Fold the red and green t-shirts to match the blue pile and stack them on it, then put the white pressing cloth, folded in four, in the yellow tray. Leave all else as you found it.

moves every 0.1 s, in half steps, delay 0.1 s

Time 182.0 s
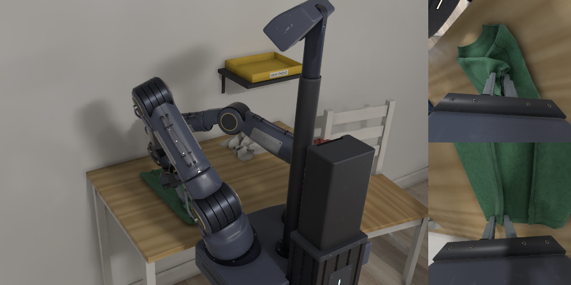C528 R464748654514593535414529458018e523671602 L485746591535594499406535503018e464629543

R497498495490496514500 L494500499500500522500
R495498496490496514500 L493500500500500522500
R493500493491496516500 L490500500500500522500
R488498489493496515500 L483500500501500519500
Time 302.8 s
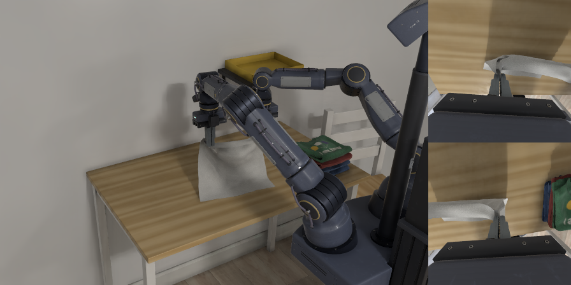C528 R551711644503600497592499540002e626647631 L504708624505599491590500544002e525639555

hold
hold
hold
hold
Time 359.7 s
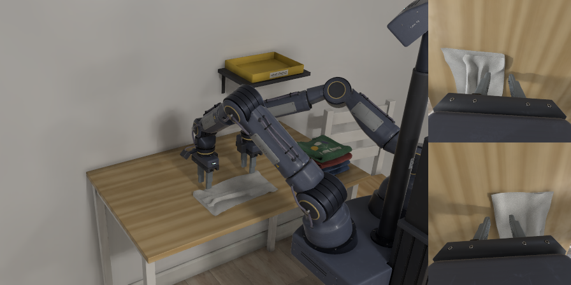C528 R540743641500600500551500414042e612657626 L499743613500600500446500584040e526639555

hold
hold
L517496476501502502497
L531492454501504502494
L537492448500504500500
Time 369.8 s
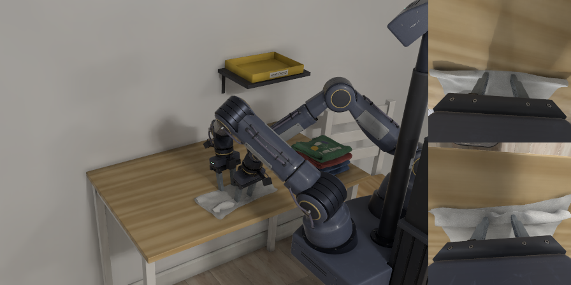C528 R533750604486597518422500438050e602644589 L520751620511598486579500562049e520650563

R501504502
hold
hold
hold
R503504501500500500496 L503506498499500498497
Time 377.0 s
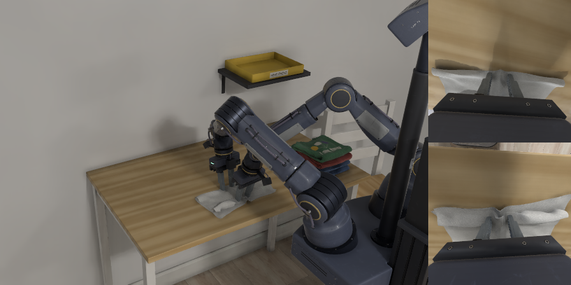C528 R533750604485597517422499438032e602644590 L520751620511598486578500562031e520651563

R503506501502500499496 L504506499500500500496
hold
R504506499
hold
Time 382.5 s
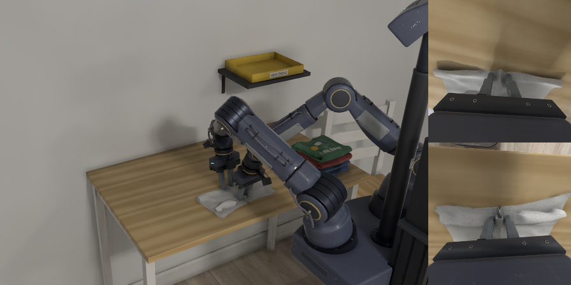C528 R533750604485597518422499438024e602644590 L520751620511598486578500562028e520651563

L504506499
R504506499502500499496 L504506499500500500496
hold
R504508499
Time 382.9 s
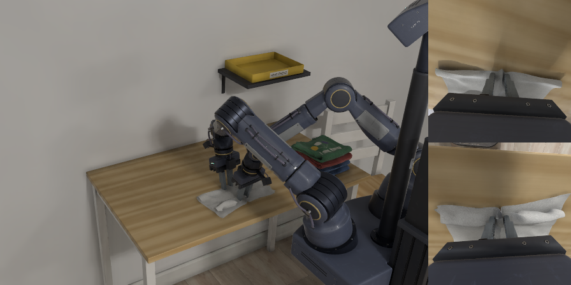C528 R533750604485597518422499438020e602644590 L520751620511598486578500562021e520651563

hold
R504506499499500498497 L504506499500502500496
hold
R506506501500500500497
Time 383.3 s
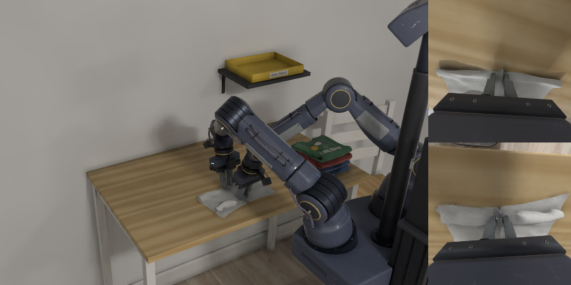C528 R532750604485597518422499438017e602644590 L520751620511598486579500562017e520651563

hold
R506508501502500499497 L503504498502500499496
hold
R504506499 L504506499500500500497
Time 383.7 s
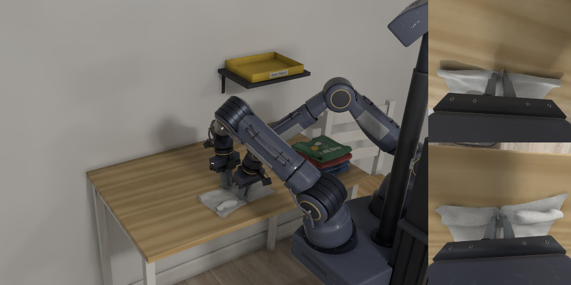C528 R532750604485597518422499438013e602644589 L520751620511599487579500562013e520650563

R504506499499500498500
R504506499499500498493 L504506499499500498494
R506506501499500498493 L502506499499500498494
R507508500500500500495
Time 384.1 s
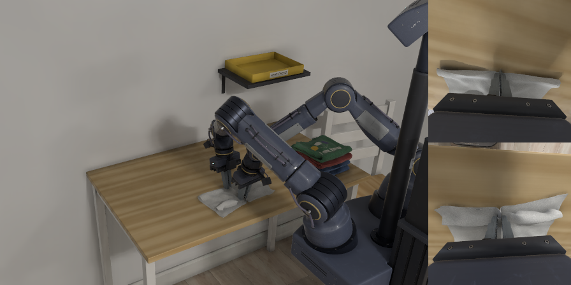C528 R532750604485597518422499438010e602644590 L520751621511598486579500562002e520651563

R507508500502500499495 L502506499
R506508498501500497495
hold
hold
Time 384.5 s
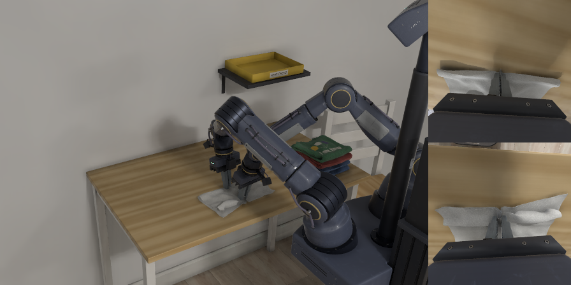C528 R532750604485597518422500438009e602644589 L520751620511598486579500562002e520651563

hold
hold
R506506498
hold
R506508498
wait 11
R506506498
hold
R504508499
L502504499
hold
L502506499
R506506498
hold
hold
R504508499
hold
hold
hold
hold
R506506498
hold
R506508498
hold
hold
hold
hold
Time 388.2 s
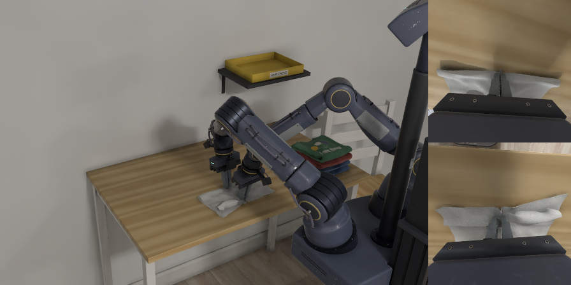C528 R532750604485597518422500438008e602644589 L520751620511598486579500562002e520651563

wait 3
R506506498
hold
R504508499
hold
R506506498
hold
hold
R506492498 L501488497
R508476497 L501470497501500502500
R506462498499500498500 L502456499
R506456498 L503452501
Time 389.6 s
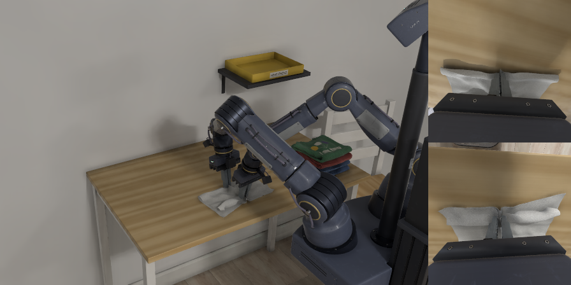C528 R533748604486597518422500438008e603643589 L520748620511598486579500562002e521649562

R504452499 L501450502
R504450499 L503448501
R502444499 L503444501
R504444499 L504444502
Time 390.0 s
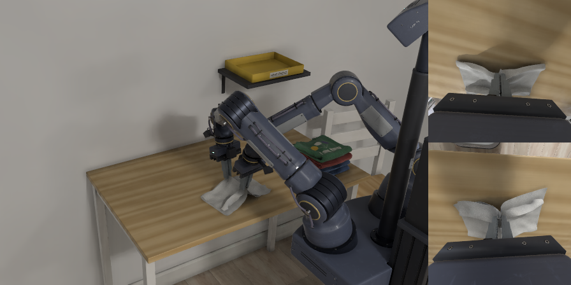C528 R533738604486597518422500438008e607638590 L520738620511599487579500562002e523644559

R503444501 L504444502
R503444501500498500500 L504444502500498500500
R506442501501494497500 L504442502502494499500
R508444504502492496500 L504444502502488499500
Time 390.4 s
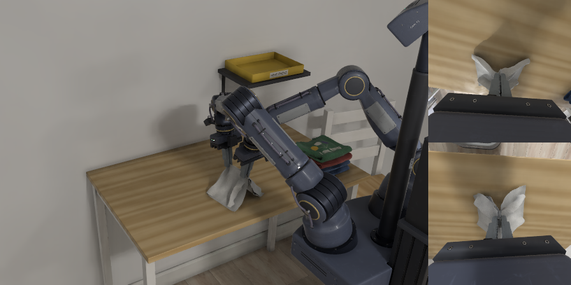C528 R533726604486597517422500437008e612634590 L520726621511599487578500562002e525640556

R510444508503490498500 L505442504503486498500
R513442508503488498500 L505442504502486496500
R515446511502488496500 L507446503502488496500
R516448513504488495500 L507448503503486498500
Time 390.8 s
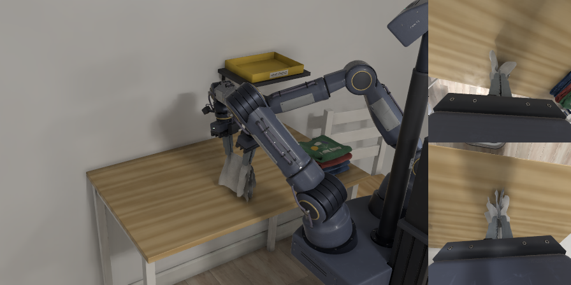C528 R535716606487597518426502433008e616630590 L521715621513599490573497568002e527636553

R520452515505484497500 L509452506505480497500
R523458518508478497500 L513458508507474495500
R529460524507474495500 L517460510508472497500
R533462526507474495500 L522462511508472497500
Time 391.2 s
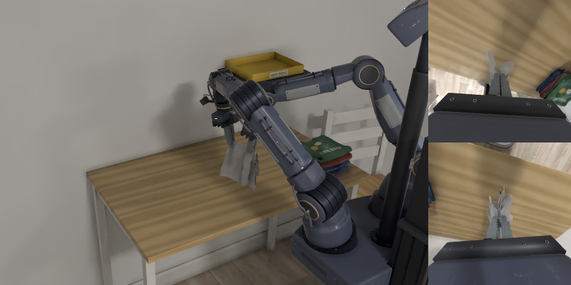C528 R539704609487597521436508423008e622626592 L522704623518598496561493579002e529633550

R535464529508474497500 L526462513508470497500
R538464534508474497500 L530464516509470496500
R543464538509474496500 L534464518509470496500
R543466538508476494500 L534466518507470495500
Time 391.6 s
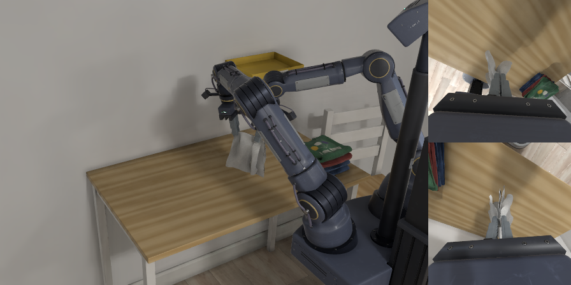C528 R545696616485596523453514413008e630622595 L527696626520598506542486589002e532629546

R546468539507476495500 L537466518507472495500
R547468540507474495500 L537468518508472497500
R548466542508474497500 L540466519509470496500
R547466540509474496500 L540466519509470496500
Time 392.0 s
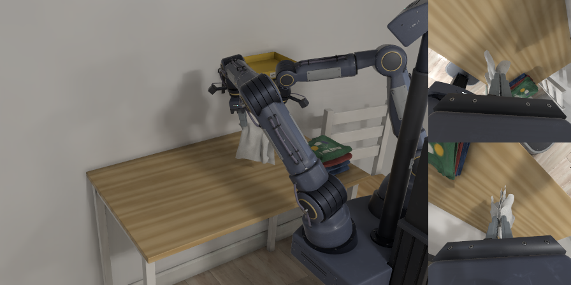C528 R555689625484595525471520406008e641618599 L534689630520597515522480596002e536626544

R546466541510476498500 L541466520509470499500
R548466545510476500500 L543466524511470502500
R550466548511474502500 L547466526514468503500
R551466550513472501500 L551466525513468501500
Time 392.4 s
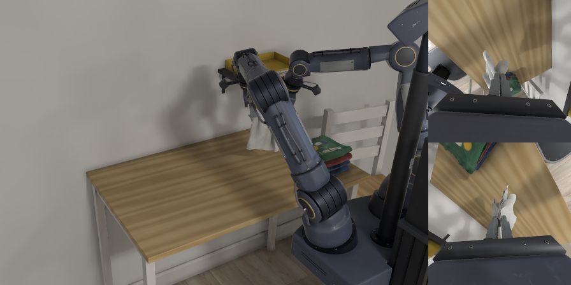C528 R564682634480594529489527404008e652616601 L543682635517595527500473596002e541622541

R553466551513474501500 L554466526511468502500
R554466553511474502500 L558466528511468502500
R557468551511474502500 L561468528514468503500
R557470551513472501500 L561470528514468503500
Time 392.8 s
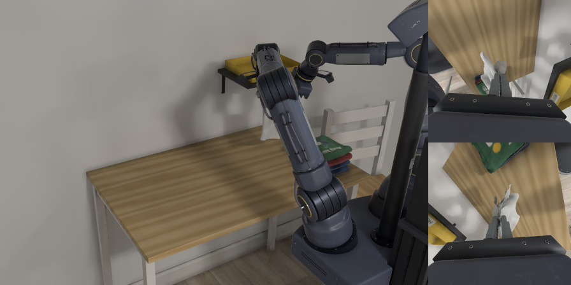C528 R575675645472591532508535407008e665615602 L554675641508592538477465591002e547619540

R557472548513474501500 L561470528513468501500
R555474545511476502500 L561474528511470502500
R558476542509480503500 L563476527509474503500
R559480539509484503500 L563480527507480503500
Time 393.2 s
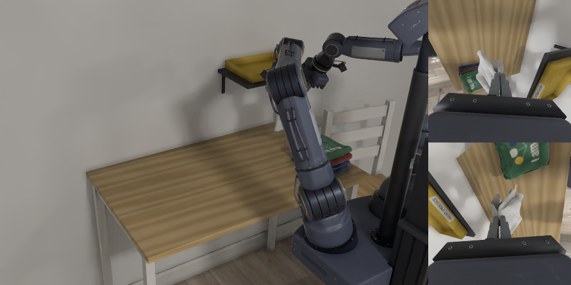C528 R587669656465587533525543413004e677615600 L567669647496588547458456580002e553617543

R558482538507486503490 L561480528507484503500
R554484536506488501500 L560484527507486503500
R534488520504494502500 L537490515
R512494504503498501500
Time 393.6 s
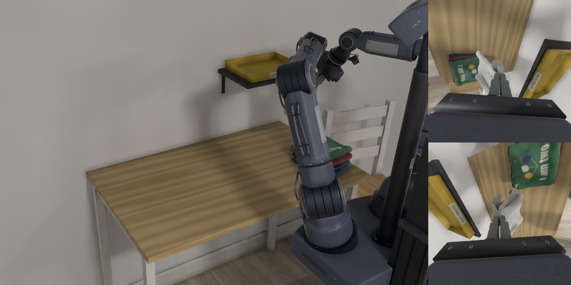C528 R599666665459585533534548419004e685615597 L581665654488586550449452571002e560617551

R501498497
hold
L501498497
hold
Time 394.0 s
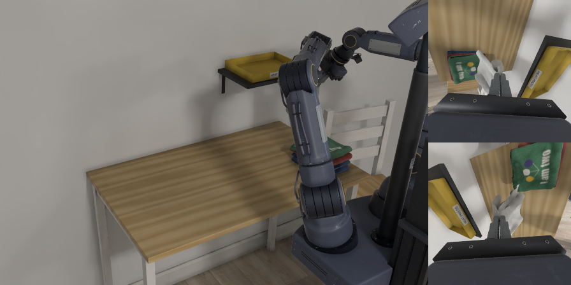C528 R601665665458584534534549420003e686615596 L582665655488586550449451571002e561617552

hold
hold
hold
hold
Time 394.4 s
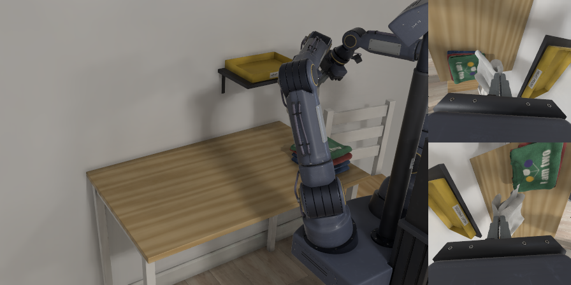C528 R601665665458584534534549420003e686615596 L582665655488586550449451571002e561617552

R499500496 L497500495
hold
hold
R499498498
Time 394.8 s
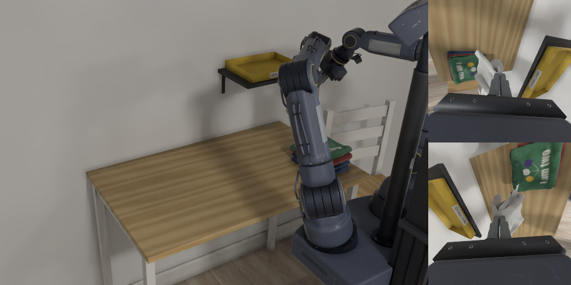C528 R600665665458584534534549420003e686615596 L582665654488586550449451571002e561617552

hold
hold
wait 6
R501494497 L501494497
R501484497e500486500 L501484497e500486500
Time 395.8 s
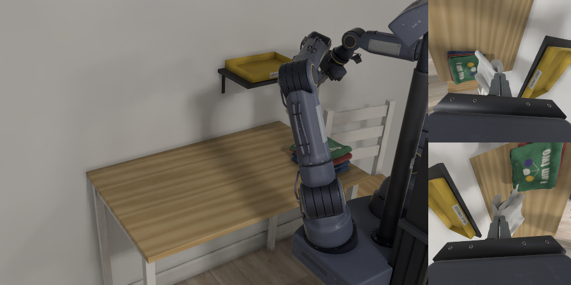C528 R600665665458584534534549420003e686615596 L582665654488586550449451571002e561617552

R501470497e498470501 L501470497e500470500
R501458497e498460501 L501458497e500460500
R501452497e498460501 L499450496e500460500
R501448497e498460501 L499446498e501460502
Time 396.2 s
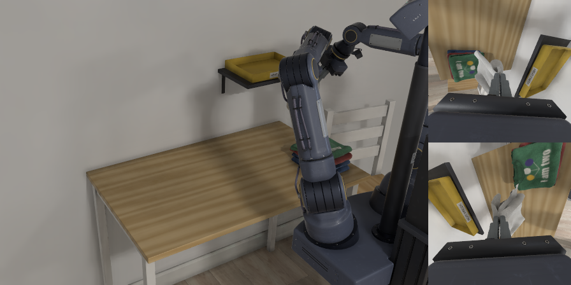C528 R600660665458584534534549420003e686610596 L582660654488586550449451571002e561612551

R501452497e498460501 L499452498e501460502
R502458499e498460501 L501460497e500460500
R502460499e498458501 L501460497e498458501
R501456497e498458501 L501456497e498458501
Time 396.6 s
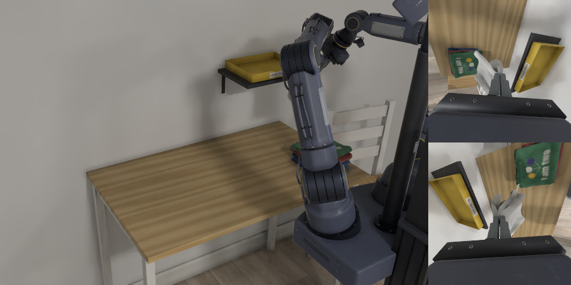C528 R600649665458584534534549420003e686601596 L582649654488586550449451571002e561603552

R501458497e498458501 L498458497e500458500
R501460497e498460501 L498460497e500460500
R500460500e498458501 L501458497e500458500
R502458499e499458503 L501458497e501460502
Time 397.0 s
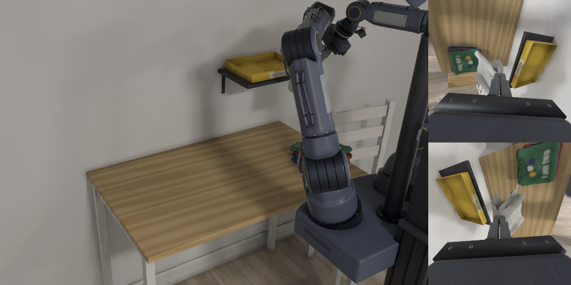C528 R600641665458584534534549420003e686592596 L582641654488586550449451571002e561594551

R501456497e499460503 L501456497e501460502
R501458497e498458501 L501458497e498460501
R501460497e498458501 L501458497e498458501
R501464497e498458501 L498464497e500458500
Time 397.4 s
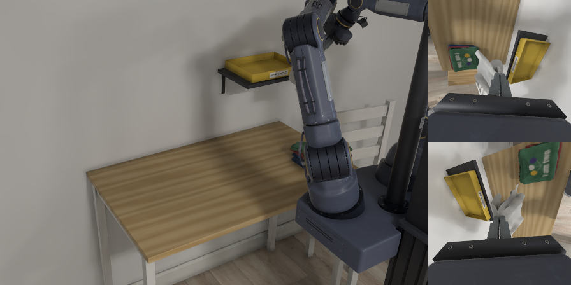C528 R600632665458584534534549420003e686583596 L582632654488586550449451571002e561586552

R501474497e498464501 L499476496e500464500
L501486497
hold
hold
